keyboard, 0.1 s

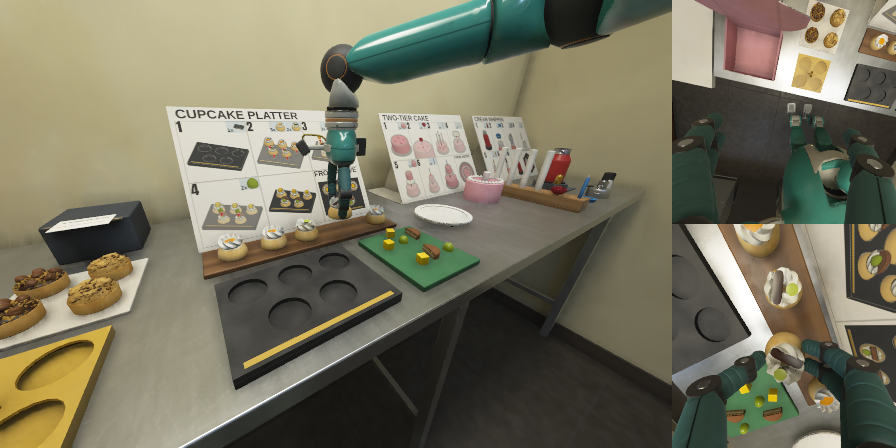R 9 156 439, -1 100 0, -15 0 99, 37, tips 0 -28 145, 12 27 147, -12 27 147. L -341 -179 -17, 1 100 0, 77 -1 63, 126, tips 0 75 145, 12 -74 147, -12 -74 147. Base. Head -39 24. Camera 233, 0 41 91, 100 0 0

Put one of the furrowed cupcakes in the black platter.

R> a1 r4 s18 e4 x15
